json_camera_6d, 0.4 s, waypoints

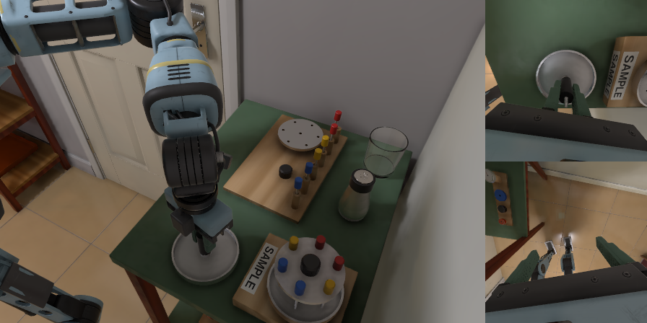R -190 434 568, 1 69 73, -10 72 -68, 110. L -71 143 658, 1 69 72, 74 48 -47, 21. Base. Camera 1474, -1 -69 -73
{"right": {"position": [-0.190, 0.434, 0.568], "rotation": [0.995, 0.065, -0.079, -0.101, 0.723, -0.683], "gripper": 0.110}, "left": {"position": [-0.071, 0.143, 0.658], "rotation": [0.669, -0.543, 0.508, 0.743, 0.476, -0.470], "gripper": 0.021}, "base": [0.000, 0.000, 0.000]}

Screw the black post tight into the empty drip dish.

{"right": {"position": [-0.190, 0.434, 0.568], "rotation": [0.995, 0.065, -0.079, -0.101, 0.723, -0.683], "gripper": 0.110}, "left": {"position": [-0.071, 0.145, 0.660], "rotation": [0.682, -0.535, 0.499, 0.731, 0.486, -0.479], "gripper": 0.000}, "base": [0.000, 0.000, 0.000]}
